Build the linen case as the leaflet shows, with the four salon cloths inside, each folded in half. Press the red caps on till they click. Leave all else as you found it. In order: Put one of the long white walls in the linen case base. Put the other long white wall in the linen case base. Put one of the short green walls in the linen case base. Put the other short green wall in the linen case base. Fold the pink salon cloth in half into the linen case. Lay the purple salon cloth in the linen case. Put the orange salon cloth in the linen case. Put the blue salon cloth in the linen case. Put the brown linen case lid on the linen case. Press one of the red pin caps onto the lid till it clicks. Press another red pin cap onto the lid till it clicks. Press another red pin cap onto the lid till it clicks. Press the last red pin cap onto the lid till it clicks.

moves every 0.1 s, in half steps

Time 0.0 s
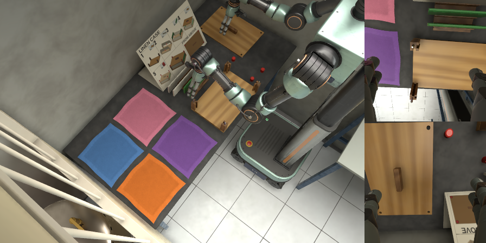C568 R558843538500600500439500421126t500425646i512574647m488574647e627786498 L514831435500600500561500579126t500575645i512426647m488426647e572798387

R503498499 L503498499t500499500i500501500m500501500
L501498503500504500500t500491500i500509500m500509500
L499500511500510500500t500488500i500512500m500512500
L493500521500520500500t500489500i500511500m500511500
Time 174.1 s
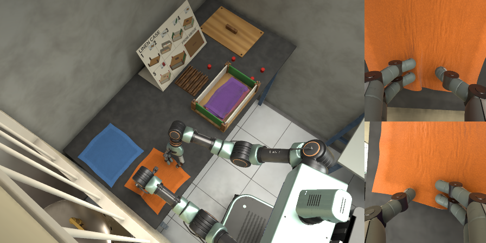C568 R482884351490589456417517553028t500477645i512522646m488523647e562834348 L452878319498600501579502439028t500523646i512478646m488478647e517825272

R525504526502502496500
R523504525504502497500m500501500
R525502526
R525502526
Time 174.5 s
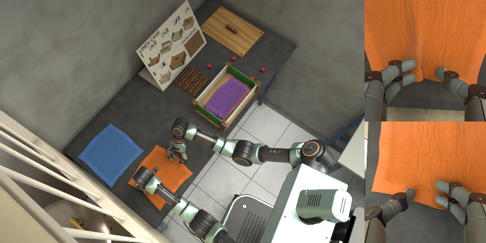C568 R485884355490590457417517554028t500477645i512522646m488522646e565837350 L452878319498600501579502439028t500523646i512478646m488478647e517825272

R523502525502500496500m500501501
R523502525
R523502525504502497500
R523502525
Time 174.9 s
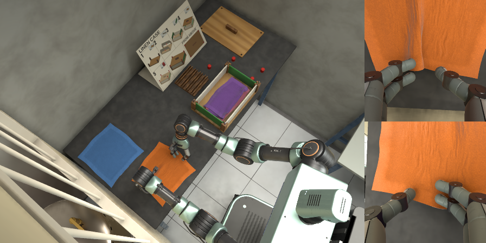C568 R489884359491590458417517554028t500477645i512522646m488522647e567838352 L452878319498600501579502439028t500523646i512478646m488478647e517825272

R523502525
R520502522501500498500
R517502515
hold
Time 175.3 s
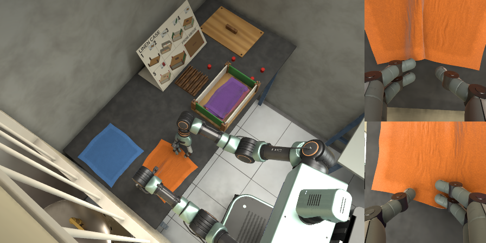C568 R492884363491591459418516554028t500477645i512522646m488522647e569840354 L452878320498600501579502439028t500523646i512478646m488478647e517825272

hold
R505502503
hold
Lt500504500i500496500m500496500
L504498502t500513500i500487500m500488500
Lt500518500i500481500m500482500
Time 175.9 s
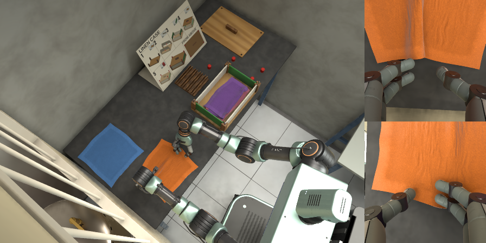C568 R492884364491591459418516554028t500477645i512522646m488522647e569840354 L452878320498600501579502439036t500527646i512475647m488474647e517825272

L504500505t500515500
L505502507
Rm500502500 L506502510
L505500507
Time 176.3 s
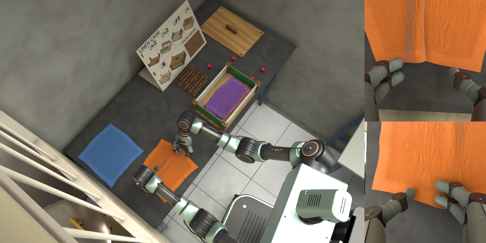C568 R492884364491591459418516554028t500477645i512522646m488522647e569840354 L452878321498600501579502439065t500542646i512460646m488460647e517825273

L505500507
L505500507
L505502507
Rm500502501 L503500506
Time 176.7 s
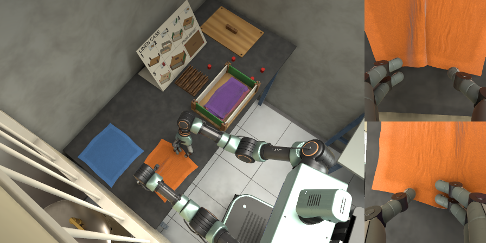C568 R492884364491591459418517554028t500477645i512522646m488522646e569840354 L453879323498600501579502439065t500542646i512459646m488460647e517824274

L505502507
L505502507
L505502507
L505500507
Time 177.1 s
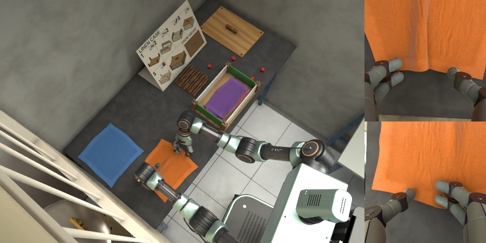C568 R492884364491591459418517554028t500477645i512522646m488522646e569840354 L453880324498600501579502439065t500542646i512459646m488460647e517822274

L507500508
L505500507
L505500507
L505502507
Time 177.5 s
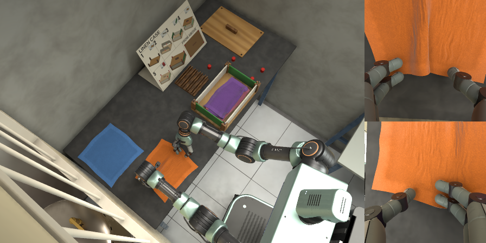C568 R492884364491591459418517554028t500477645i512522646m488522646e569840354 L454880326498600501579502439065t500542646i512459646m488460647e517821275

L507502508
L505502507
L504504505
L504506502501498498500
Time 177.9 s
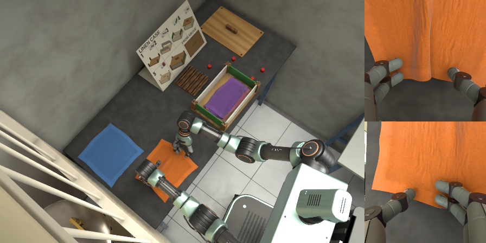C568 R492884364491591459418517554028t500477645i512522646m488522646e569840354 L454881328498600501579502438065t500542646i512459646m488460647e517820276

L503508499
L501508498500500500500
L504510497
L504508497
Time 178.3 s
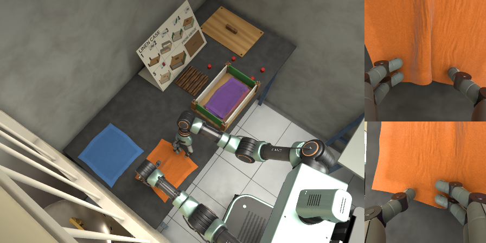C568 R492884364491591459418517554028t500477645i512522646m488522646e569840354 L454883328499600501579501439065t500542646i512459646m488460647e516818276

L504508497
Rm500503501 L504506497
L503504499
L503504499
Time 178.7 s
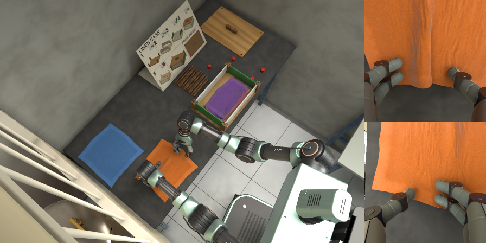C568 R492884364491591459418517554028t500477645i512522646m488522646e569840354 L454885328499600501579502439065t500542646i512459646m488460647e516818276

Rm500503502 L503502499
L504502497m500499500
hold
hold
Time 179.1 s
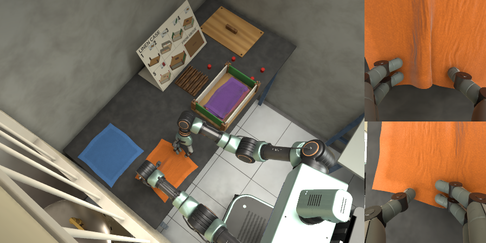C568 R492884364491591459418516554028t500477645i512522646m488522647e569840354 L454886328499600501579502439066t500542646i512459646m488460647e516818276

Rm500503501 Lt500504500i500495501m500495500
Lt500514499i500485500m500484499
Lt500525499i500474499m500473499
Rm500503500 Lt500527498i500472498m500472498
Lt500523497i500477497m500478497
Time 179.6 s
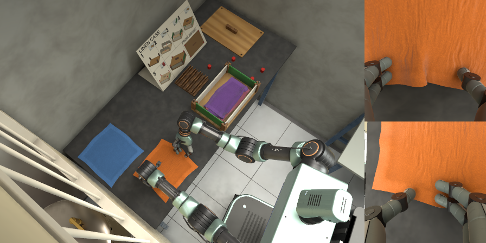C568 R492884364491591459418516554028t500477645i512522646m488522647e569840354 L454886328499600501579502439106t500561645i512439647m488437646e516818276

Lt500516496m500490498
Lt500509497i500503500m500504500
Lt500503499i500509502m500510502
Rm500504501 Lt500485503i500506502m500506502
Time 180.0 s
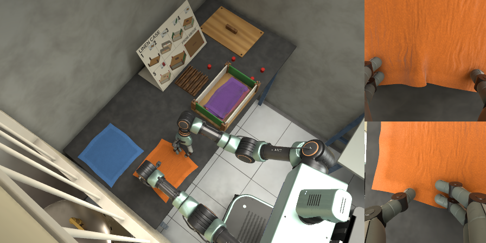C568 R492884364491591459418517554028t500477645i512522646m488522646e569840354 L454886328499600501579501439126t500576642i512432645m488432645e516818276

Lt500475504i500508503m500508503
Lt500468504i500513504m500513504
Lt500465501i500522504m500521504
Lt500470499i500520503m500520503
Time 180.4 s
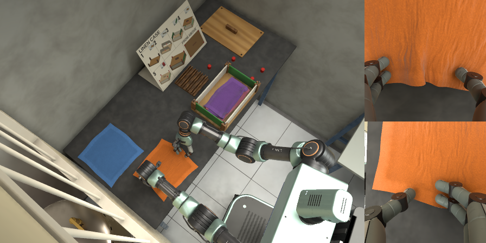C568 R493884364491591459418517554028t500477645i512522646m488523646e569840354 L455886328499600501579501439090t500549647i512442649m488443649e516818276

hold
Lt500494499i500506500m500507500
L506504497t500506500i500500499m500501499
Lt500511501i500497499m500497499
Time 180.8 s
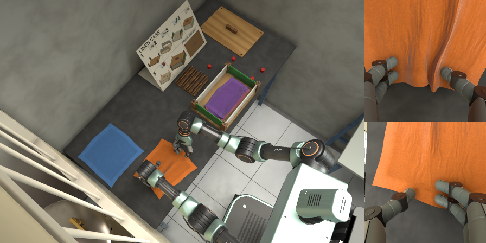C568 R492884364491591459418517554028t500477645i512522646m488522646e569840354 L454885328498600502579503439064t500532645i512451650m488451650e516818276

Li500497498m500497498
Lt500499500i500505498m500505498
Lt500499499i500504498m500504498
Lt500500499i500503499m500503499
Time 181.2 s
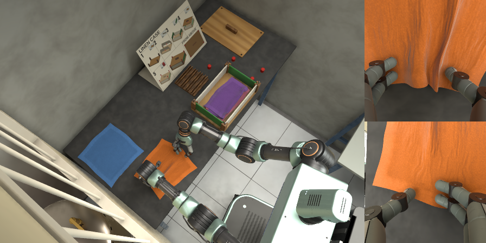C568 R492884364491591459418517554028t500477645i512522646m488522646e569840354 L454886328498600501579502439071t500538646i512450648m488450648e516818276

Rm500503502 Lt500499499i500503499m500503499
hold
Lt500500501i500502500m500502500
Lm500502500
hold
R504504502m500504501
L504498497
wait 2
L504498497
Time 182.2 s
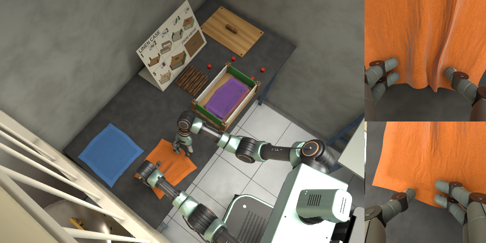C568 R492884364491591459418516554027t500477645i512522646m488521647e569840354 L454886328499600501579502439068t500538646i512452647m488453646e516818276

hold
Rm500505501
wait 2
Rm500505501 L504494497
L504488497
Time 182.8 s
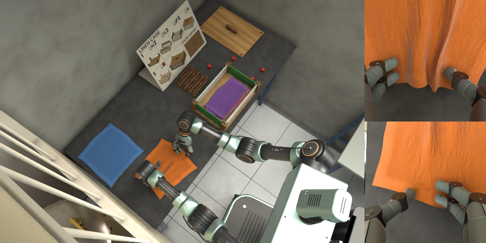C568 R492884364491591459418517554028t500477645i512522646m488521646e569840354 L454885328499600501579501439067t500538646i512453647m488453646e516818276

L503482499
L503476499t500509499i500502499m500501500
Rm500505501 L503474499t500517499i500494499m500493500
L504476497t500521500i500485500m500484500
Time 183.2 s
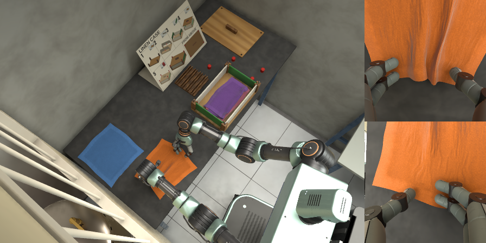C568 R492884364491591459418517554028t500477645i512522646m488522646e569840354 L454881328499600501579502439080t500549645i512451646m488451647e516819276

L504480497t500517500i500485500
Rm500506501 L503484499t500512500
hold
Lt500503500
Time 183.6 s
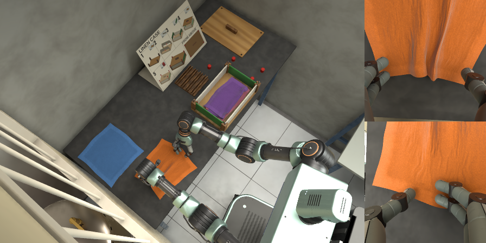C568 R492884364491591459418517554028t500477645i512522646m488522646e569840354 L455879328499600501579502439107t500563646i512439647m488438647e517819276

Rm500505502
hold
L504498497t500493500i500504500m500504500
L505498496t500486500i500512500m500512500
L507498495501500498500i500512500m500512500
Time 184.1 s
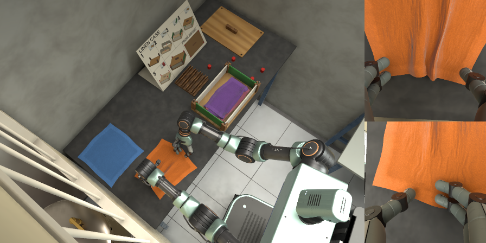C568 R492884364491591459418517554028t500477645i512522646m488522646e569840354 L455879328499600501579502439098t500558646i512443647m488442647e517820276

Rm500506502 L513498493503500495500i500512500m500512500
L514498489504500493500t500496500i500512500m500512500
L515498488505500496500t500497500i500512500m500512500
L514498489503500495500t500495500i500512500m500512500
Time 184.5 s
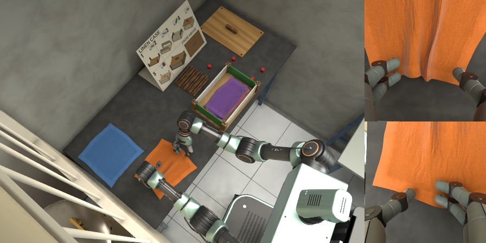C568 R492884364491591459418517554028t500477645i512522646m488522646e569840354 L457878326502600504579500439075t500549646i512458647m488457647e518823275

L516498490504500493500t500492500i500512500m500512500
L514496489504500493500t500491500i500512500m500512500
L516498490503500495500t500491500i500512500m500512500
L516500490503500495500t500489500i500512500m500512500
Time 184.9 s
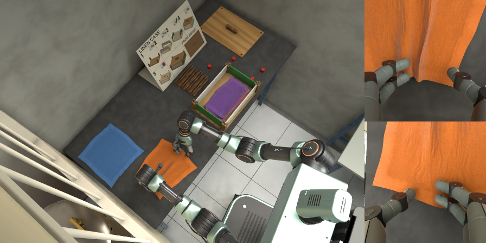C568 R492884364491591459418517554028t500477645i512522646m488522647e569840354 L459878325506600506579499439055t500542646i512469647m488469647e520827273

L516498490504500493500t500488500i500512500m500512500
L514498489504500493500t500488500i500511500m500512500
L512498490503502495500t500487500i500505500m500505500
L514500489503502495500t500487500i500505500m500505500
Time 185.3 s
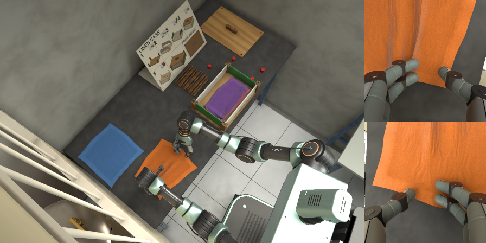C568 R492884364491591459418517554028t500477645i512522646m488522647e569840354 L463878323511599508579496438026t500526646i512483647m488484647e521830271

L514498489505500494500t500497499i500503499m500503499
L514498489504500493500t500491496i500510497m500510497
L514498491504500493500t500497499i500501499m500501499
L515498492503500495500t500488497i500506498m500506498
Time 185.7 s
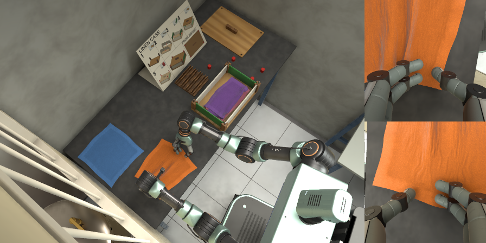C568 R492884364491591459418517554028t500477645i512522646m488522647e569840354 L465878321515598511578495438010t500517644i512490645m488490645e521832269

L516498490503500495500t500483494i500510496m500510496
Rm500507502 L514498489503500495500t500502501i500497501m500497501
L511504492t500506504
L506508497501500498500i500492503m500492503
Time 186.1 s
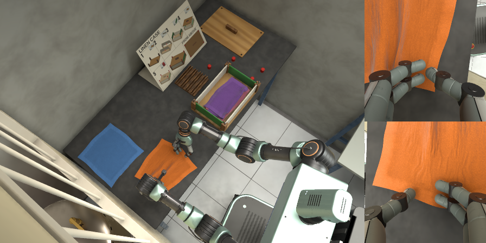C568 R492884364491591459418517554028t500477645i512522646m488522647e569840354 L468879319519597513578493438005t500512644i512490645m488490645e523835268

L503508499t500503502
L503510499
L503510499
L503510499
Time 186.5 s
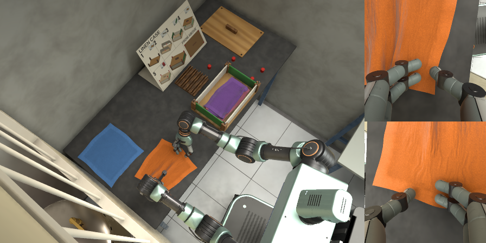C568 R492884364491591459418517554028t500477645i512522646m488522647e569840354 L468881319519597513578493438011t500515646i512487646m488487646e523835268

L503510499
L503510499
L501510498
L501508498
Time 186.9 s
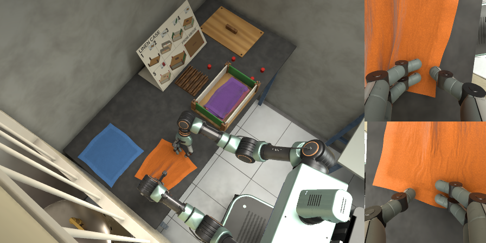C568 R492884364491591459418517554028t500477645i512522646m488522647e569840354 L468883319519597513578493438011t500515646i512487646m488487646e523836267

L503508499
L502506501
L502506501
hold
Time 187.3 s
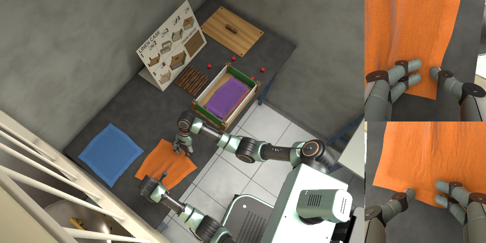C568 R492884364491591459418517554028t500477645i512522646m488522647e569840354 L468885319519597513578493438011t500515646i512487646m488487646e523836267

hold
Lm500499501
Rm500507502
hold
L503500499
L504500497m500498501
L506500497
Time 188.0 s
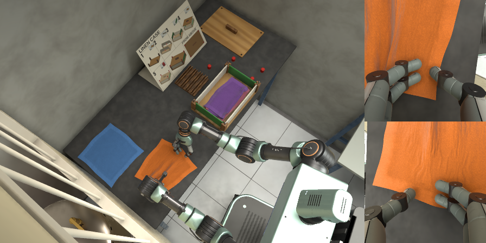C568 R492884364491591459418517554028t500477645i512522646m488522647e569840354 L469885318519597513578493438011t500515646i512487646m488486647e524836267

L513500493
L516500490
L519502490501500498500
L519502490m500503499
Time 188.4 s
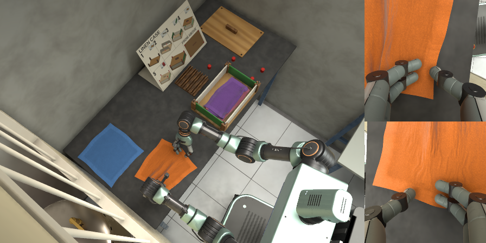C568 R492884364491591459418517554028t500477645i512522646m488522647e569840354 L471885317518597514578494438014t500515646i512487646m488482648e526839266

Rm500508501 L519502490500500500500
L519504490500500500500m500505498
L519502490m500506498
Rm500508502 L519502490m500507498
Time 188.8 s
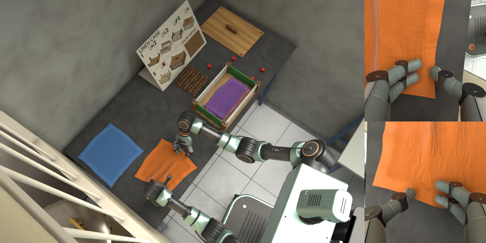C568 R492884364491591459418517554028t500477645i512522646m488522646e569840354 L474885315518597514578495438012t500515646i512487646m488484647e529842265

L518502491
L518500491m500505499
R503502504 L518500491500500500500
L516500490m500504499
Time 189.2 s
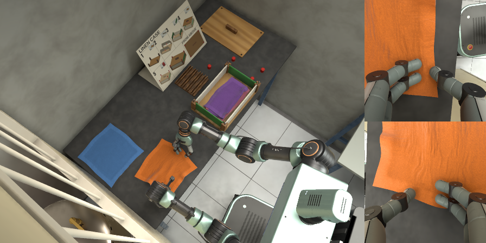C568 R492884364491591459418517554028t500477645i512522646m488522646e569840354 L477885314518597514578495438011t500515646i512487646m488487646e533845264

L516500490
L516500490m500502499
L513500493
L510500494
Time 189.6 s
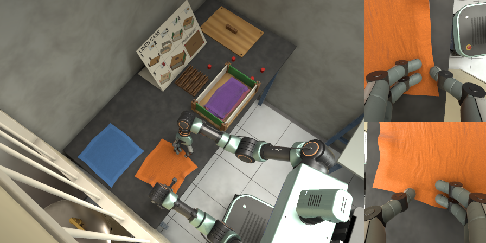C568 R493884364492591459418517554028t500477645i512522646m488522646e569840354 L480885312518597514578495438011t500515646i512487646m488488646e536847264

Rm500507502 Lm500501500
Rm500507503 Lm500501500
Lm500501500
hold
Lm500501500
R504500502 L502496501m500500501
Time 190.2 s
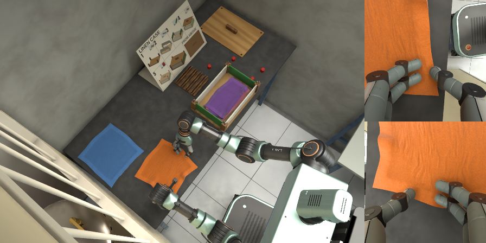C568 R492884364491591459418517554028t500477645i512522646m488522647e569839354 L480885311518597514578495438011t500515646i512487646m488487646e536847263

R504496502 L502492501
R504490502 L499486502
R501484503m500506501 L499482502m500499500
R502484501 L499484502
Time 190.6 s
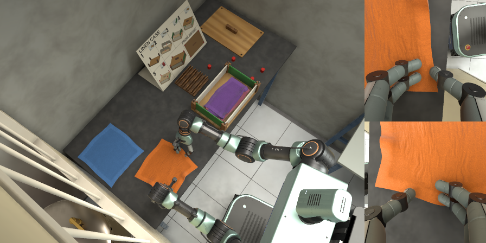C568 R493882365492591459418517555031t500477645i512522646m488528649e569839354 L480883312518597514578495438011t500515646i512487646m488487647e536847264

R501486498m500499499 L499488502
Rm500495498
Rm500494498
hold
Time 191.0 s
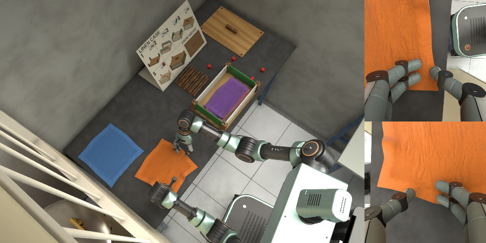C568 R493881364492591459418517555029t500477645i512522646m488524647e569839354 L480882312518597514578495438011t500515646i512487646m488486647e535846264

R503498499
hold
hold
R501498498
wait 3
R499496497505500498500t500491500i500508500m500509500 L496496503499500502500t500508500i500491501m500492500
R496496498510502498500t500489500i500511500m500511500 L489494508498500504500t500517500i500483501m500483500
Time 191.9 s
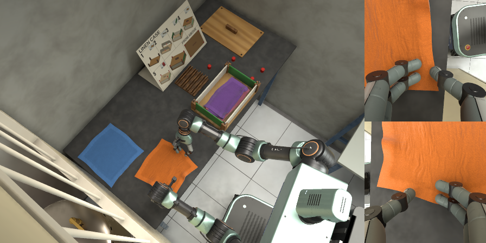C568 R492881364492591460418517555031t500476645i512524646m488523647e569839354 L479882312518597514578495438014t500516646i512485646m488485647e535846265

R493494496515502497500 L481492515496500507500t500518500i500482500m500482500
R490494497518502496500i500505500 L475492518495498509500
R488492496520502497500 L470490523494498511500
R490492497520502497500 L470492523493500510500
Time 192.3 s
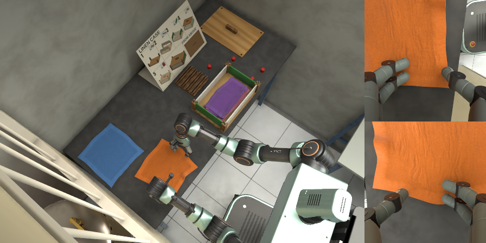C568 R491880364494595470419513557049t500466645i512533647m488533647e566838350 L475881315513598511579497439047t500533646i512469647m488469647e532842268

R490492497520502497500 L472490524493500510500
R489492499521502495500 L473490522495500509500
R488492496521502495500 L471490521495500509500
R488492496520502497500 L471492521494500511500
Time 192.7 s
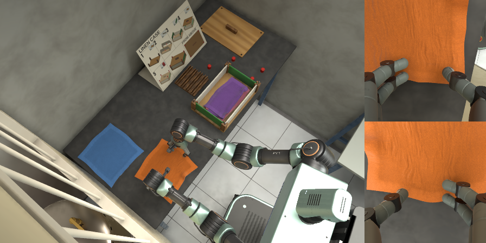C568 R488879365497599485420506560049t500466645i512533647m488533647e563836345 L467879321507600506579499439050t500534646i512467646m488467647e528836272

R488494496520502497500 L470492523494498511500
R490494497520502497500 L473492522494498511500
R492494498518500496500 L477492518495500509500
R495494497513500498500 L485494512
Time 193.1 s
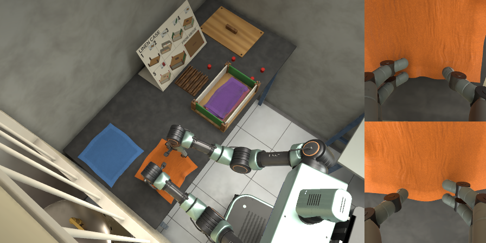C568 R485878364499600498421500561049t500466645i512533647m488533647e561834340 L461878325500600502579501439050t500534646i512467646m488467647e524829275

R498496499507500499500 L493496505498500504500
hold
L503496499
hold
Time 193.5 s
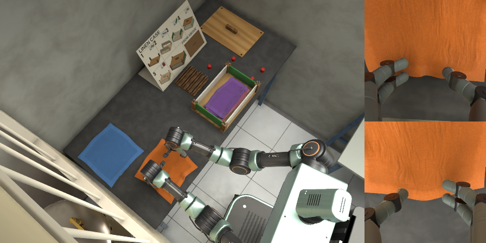C568 R485878364499600502421498561049t500466645i512533647m488533647e560834339 L460878326498600501579502439050t500534646i512467646m488467647e523828276

hold
hold
L501498498
R503498499
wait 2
R504502497 L502500496
R504506497 L502504496500498500500
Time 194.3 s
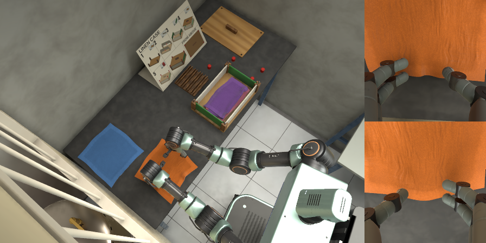C568 R485878364499600502421499561049t500466645i512533647m488533647e560834339 L460878326498600501579502439050t500534646i512467646m488467647e523828276

R505510496500498500500 L501510498
R505512494500496500500 L503514499501496498500
R506514492499496502500 L503516499
R506514492499496502500 L501516498500496500500
